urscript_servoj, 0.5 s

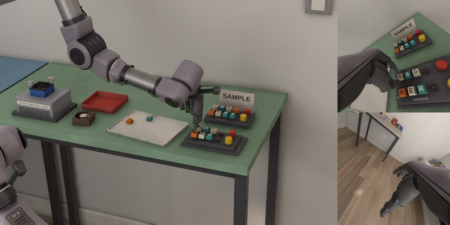R joints 21 22 82 23 -67 -3, 592 -425 190, 0 0 -100, 100 0 0, 96, tips 15 -12 123, 26 105 124, 5 106 125, -16 106 122, -40 102 103. L joints 11 5 69 -28 -96 115, 410 418 55, 0 0 -100, 43 -90 1, 12, tips 15 -27 124, 22 -66 125, 5 -43 73, -11 -40 65, -27 -38 58. Torso joints 733. Base. Camera 1190 -923 860, -49 75 -45, 84 54 -3
servoj([0.3744, 0.3797, 1.4350, 0.3975, -1.1739, -0.0544]) # right
rq_move(0) # right
set_thumb([0.015, -0.012, 0.123]) # right
set_index([0.026, 0.105, 0.124]) # right
set_middle([0.005, 0.106, 0.125]) # right
set_ring([-0.016, 0.106, 0.122]) # right
set_little([-0.040, 0.102, 0.103]) # right
servoj([0.1986, 0.0894, 1.2118, -0.4941, -1.6814, 2.0017]) # left
rq_move(222) # left
set_thumb([0.015, -0.027, 0.124]) # left
set_index([0.022, -0.066, 0.125]) # left
set_middle([0.005, -0.043, 0.073]) # left
set_ring([-0.011, -0.040, 0.065]) # left
set_little([-0.027, -0.038, 0.058]) # left
set_torso([0.733])
set_base([0.000, 0.000, 0.0000])

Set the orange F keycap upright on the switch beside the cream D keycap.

servoj([-0.1120, 0.0746, 1.5897, -0.5288, -1.7036, 1.9217]) # left
rq_move(218) # left
set_thumb([0.015, -0.026, 0.124]) # left
set_middle([0.005, -0.044, 0.074]) # left
set_ring([-0.012, -0.040, 0.065]) # left
set_little([-0.027, -0.038, 0.059]) # left
set_base([0.000, 0.000, 0.0002])
